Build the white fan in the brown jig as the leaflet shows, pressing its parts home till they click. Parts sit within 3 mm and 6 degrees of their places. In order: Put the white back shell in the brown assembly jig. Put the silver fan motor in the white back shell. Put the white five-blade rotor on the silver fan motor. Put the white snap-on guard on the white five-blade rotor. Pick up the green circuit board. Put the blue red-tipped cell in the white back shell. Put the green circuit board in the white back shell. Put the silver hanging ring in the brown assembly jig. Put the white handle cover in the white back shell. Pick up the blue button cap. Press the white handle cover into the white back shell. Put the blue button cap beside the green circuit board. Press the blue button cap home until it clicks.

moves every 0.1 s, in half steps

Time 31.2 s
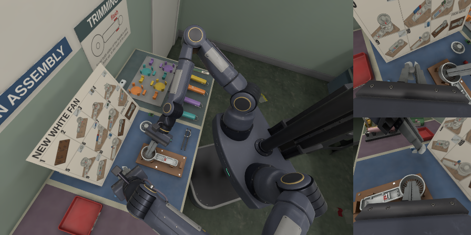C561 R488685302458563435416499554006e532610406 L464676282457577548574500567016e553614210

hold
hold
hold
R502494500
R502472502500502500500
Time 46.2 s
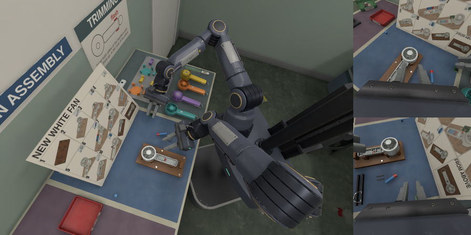C561 R488679350477580445407499538019e561615430 L505670311430571488483500598030e558579255

R505522564505470497500 L490544598
R505520544505478497500 L492548589
R503512522 L494546571
R503506505502496500500 L495536546
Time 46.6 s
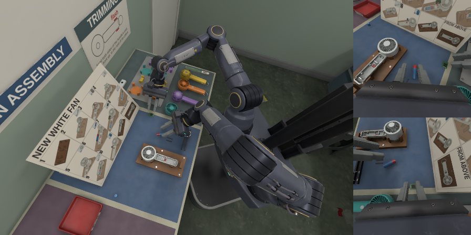C561 R489683359486582445403500525019e563623432 L503681329430571487483500598030e551590273

R502502498 L499522523
L501508504
L504500497
L504500497
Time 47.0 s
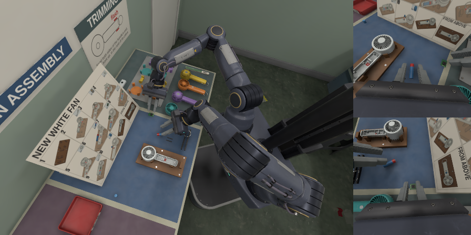C561 R489683358486582445403500524019e562623432 L503683331430571488483500599030e550593276

hold
hold
R501518496 L498518498
R498538492 L492536500500502500500
R499544494 L492544500
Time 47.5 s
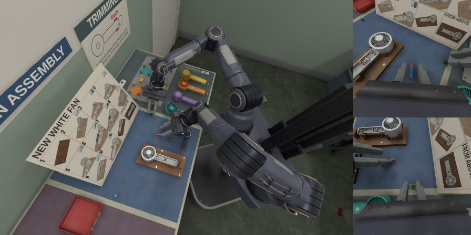C561 R488687358486582445403500525019e561626432 L502687331430571488483500599030e549596277

R499538496 L498538498
R502520498 L502520498
R502506498
hold
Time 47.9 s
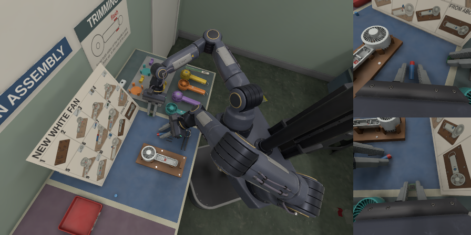C561 R488693357486582445403500524019e560629432 L501692331430571488484500599030e547599279

R502498500500500500488 L502498500500500500478
R502498500
hold
hold
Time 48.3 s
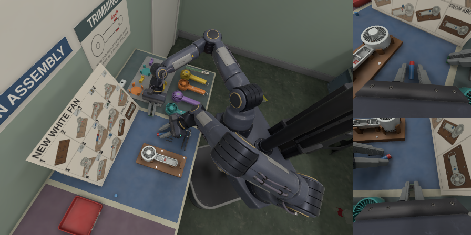C561 R488693358486582445403500525011e560629432 L501692331430571488484500599026e547599279

hold
hold
hold
hold
R502494500 L505496497
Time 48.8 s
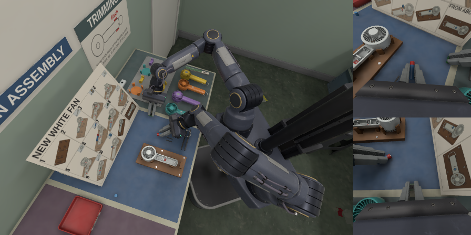C561 R488693357486582445403500524010e560629432 L501692331430571488484500599012e547599279

R502468500 L521484492500506500500
R504440497 L539470482500512500500
R504428497 L557462461500522500500e515452444
R502434498 L565460441500528500500
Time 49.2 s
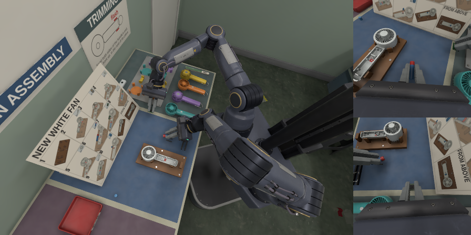C561 R488681357486582445403500525010e561623432 L510686325429571497496500600012e550592272

R502462498 L549460420500530500500
R502484500 L527458406500532500500
L502464402500532500500
L484472403500530500500
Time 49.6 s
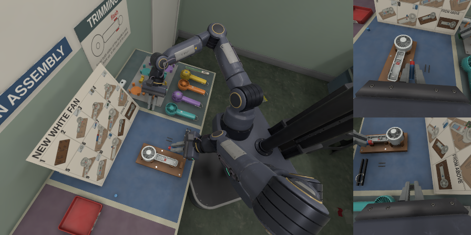C561 R488678357486582445403500524010e562620432 L514678306430571514519500598012e558580248

L478492423500524500500
L481508447500518500500
L488512474500510500500
L498510490
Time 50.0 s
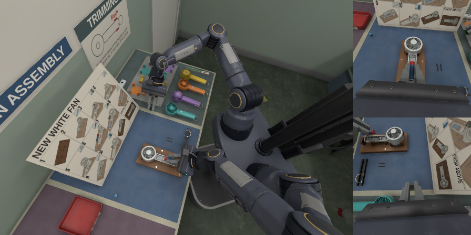C561 R488678357486582445403500525010e562620432 L511679296433571522531500595012e564579233

L502506498
L502504500
L502502500
L502502500
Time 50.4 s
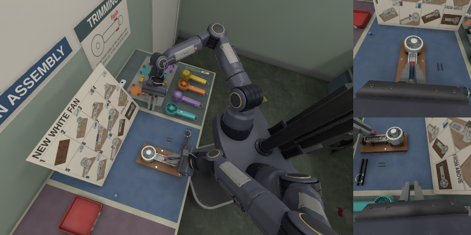C561 R488678357486582445403500525010e562620432 L511680296433571521530500595012e562580233

hold
L502500498
hold
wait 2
L502514500
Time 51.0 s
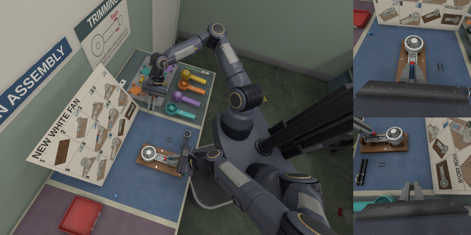C561 R488678357486582445403500524010e562620432 L511681296433571521530500595012e562581233

L502526502500500500510
L500520500500500500507
hold
hold
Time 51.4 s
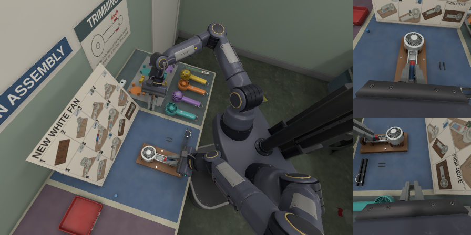C561 R488678357486582445403500525010e562620432 L510684296433571521530500595013e559584233

hold
hold
L504496499
L504484499
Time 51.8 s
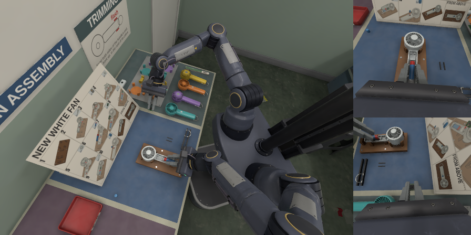C561 R488678357486582445403500525010e562620432 L511684296433571521530500595019e559584233

L502474500
L502482500
L502494498500500500481
hold
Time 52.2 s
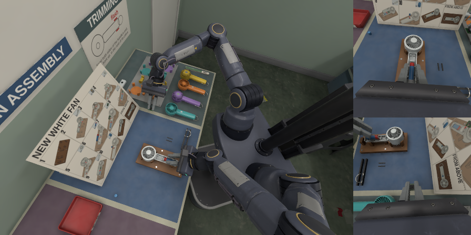C561 R488678357486582445403500525010e562620432 L511681296433571521530500595019e562581233

hold
L502500500
hold
L502502500
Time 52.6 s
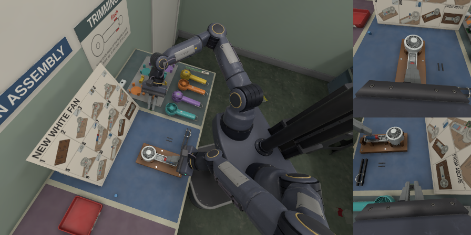C561 R488678357486582445403500525010e562620432 L510681296433571521530500595000e562581233

L502504500
L502506498
L502508498
L504516497
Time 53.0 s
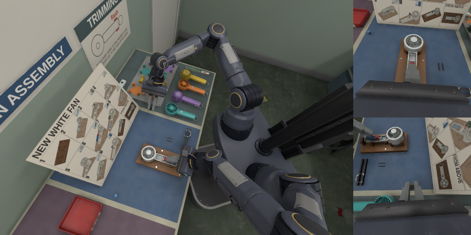C561 R488678357486582445403500525010e562620432 L510682296432570521530500595000e561582233

L505524497500500498500
L505528497499500494500
L505528497
L507530496
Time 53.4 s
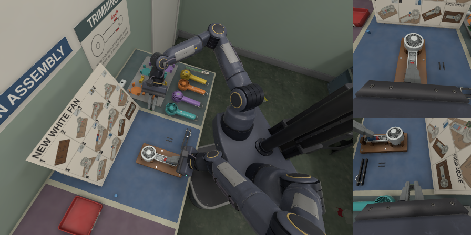C561 R488678358486582445403500525010e562620432 L511684296432570521530501595000e559584233

L507532496498500492500
L507534496
hold
hold
R506490470 L507524496500500492500
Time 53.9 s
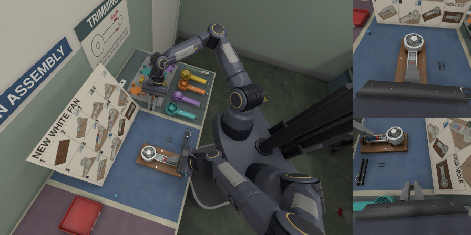C561 R488678357486582445403500524010e562621432 L511684296432570521531501595000e559584233

R514480438500502500500 L505514497501500494500
R520478410500504500500 L504504497501500496500
R523482397 L504494497
R526486390500502502500 L515478495
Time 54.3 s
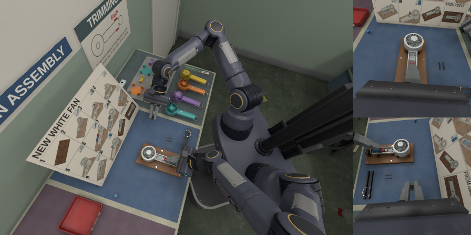C561 R492675340485582445404500526010e555614427 L511683296433571522530500595000e560583232

R528490388500504502500 L531462490499500494540
R528494388498504500500 L557456480496500491500
R526498388498504500500 L580460473495500487500
R526504390 L588462471495500485500
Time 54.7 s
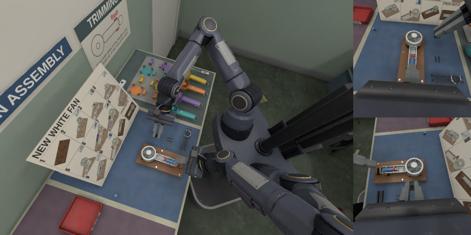C561 R497674316483582445404500529010e543605415 L522675292437575520530500595000e574571232

R527510392500504500500e434474420 L588460469495500485500
R520520418 L572466473497500486500
R513528444 L553476479498500490500
R506524472 L528488488
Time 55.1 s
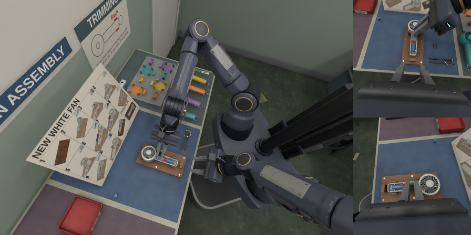C561 R502678298483582446405500530010e531602400 L537668287444581518530500595040e595561232

R503512493 L510496498
R502506502
R502504502 L502500500
R502504500
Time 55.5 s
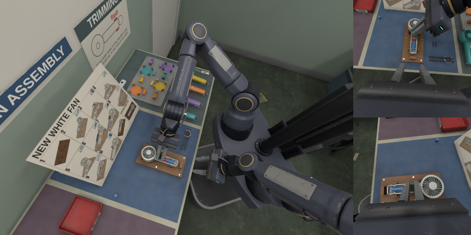C561 R502680297483582445405500531010e530602399 L538667286445582518530500595040e596561232

hold
hold
R502500500
hold
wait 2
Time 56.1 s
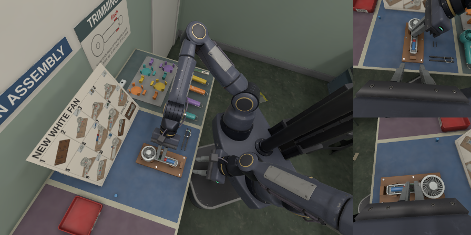C561 R502681297483582445405500531010e530602399 L538668286445582518530500595040e596561232

R500512502
R501522504
R500518502
R502508502500502500510
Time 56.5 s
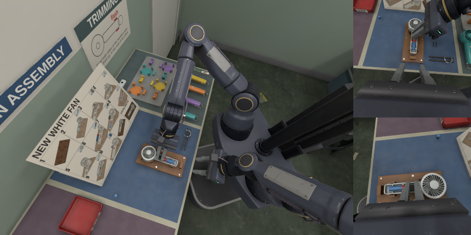C561 R501684297483582445405500531010e529604399 L538668286445582518530500595040e596561232

R502502500500502500505
hold
R502498500
hold
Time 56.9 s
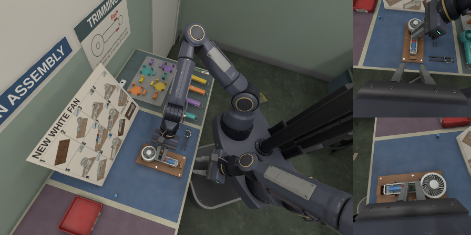C561 R502684297482582446405500531015e529604398 L538668286445582518530500595040e596561232

hold
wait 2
R502474502500502500500
R503452505498506500530
R508452519498520500500
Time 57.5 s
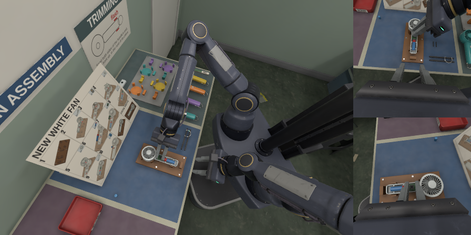C561 R502679298481582445406500533015e532601399 L538668286445582518530500595040e596561232

R511462534500532498500
R516470546499538496500
R517478554499538496500
R516482556501538496500e564444501
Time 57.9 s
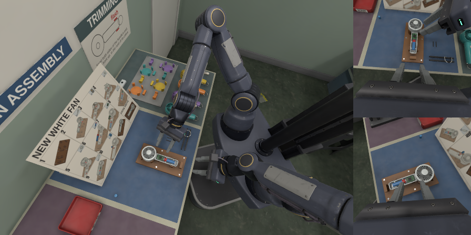C561 R504673307469582452418503557045e544585400 L538668286445582518530500595040e596561232

R514486556501538496500e563450497
R514488558501538496500e562452491
R513488561501540496500
R512490559501538494500
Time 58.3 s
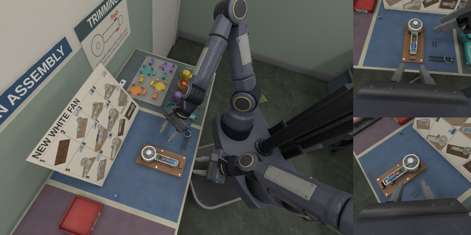C561 R507670320459583463438505578045e558574399 L538668286445582518530500595040e596561231

R511492561502538491500
R511494563502538491500
R509494563503538493500 L501500504500500500514
R507496564502538491500 L501508526
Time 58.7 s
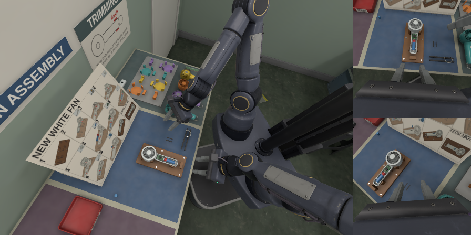C561 R509669334455586476463506593045e571567394 L538668287445582518530500595040e596561232

R506496566502538491500 L499516555
R502496567500538492500 L496524580
R499498566500536490500 L497528595
R498498568500538490500 L499530604500500500500
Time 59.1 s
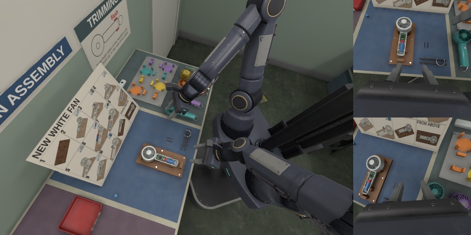C561 R509668346456589488487508599045e579562390 L537672300445582518530500595054e578565242

R495500566500538490500 L498530600
R493500565500538490500 L498530600
R491502563500538488500 L498528598
R486502562498536488500 L499524584
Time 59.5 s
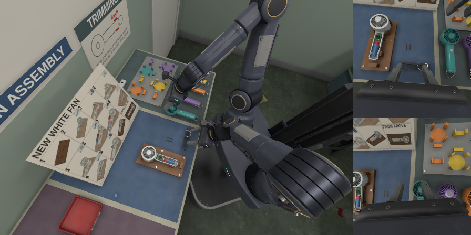C561 R507669362463593500520508598045e580562389 L536680325445582517530500595054e565574262

R482502561496536489500e483518528 L500518559
R477504558496538491500 L500510531
R473506555498536490500 L502504508
R470506551496536491500 L502502498
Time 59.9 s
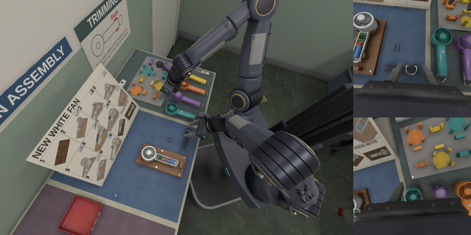C561 R501670375472596506547508588045e575566396 L535683333445582517530500595054e562577270

R466506550494538491500
R461506547494538491500
R456508544494538491500
R455510540494536491500
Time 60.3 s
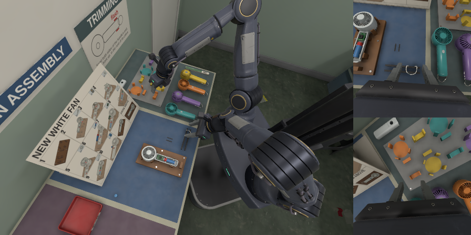C561 R492672386481598508570508571045e567573403 L535683333445582518530500595054e561577270

R452510536492536493500
R449510531492538493500
R447510529495538495500
R444510526493538495500
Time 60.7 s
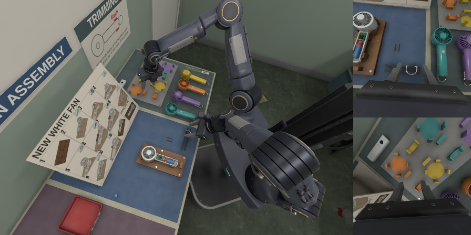C561 R481675393489599507587506548045e556582407 L535683333445582518530500595054e561577270

R444510524493538497500
R443510520493538497500
R440510517493536497500
R440510515496536499500
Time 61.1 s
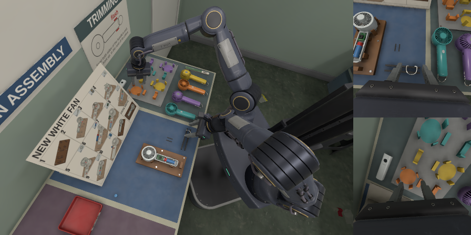C561 R468678398494600504598506521045e545592407 L535683333445582518530500595054e562577270

R441512512496538499500
R438512509496540499500
R437512509496538499500
R435510510498538500500
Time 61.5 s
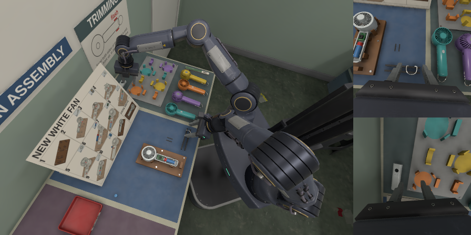C561 R454681401496600501600504492045e532603402 L535683333445582518530500595054e562577270

R438510507498538500500
R447508503498532500500
R462506502500524500500
R480504502
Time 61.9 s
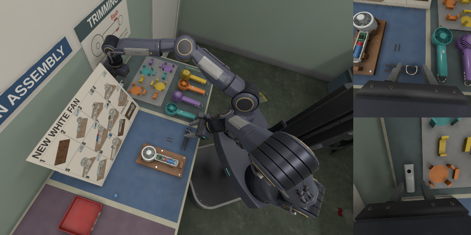C561 R442683402497600501595503468045e522615394 L535683333445582518530500595054e562577270

R496502501500504502500
R502500502
hold
hold
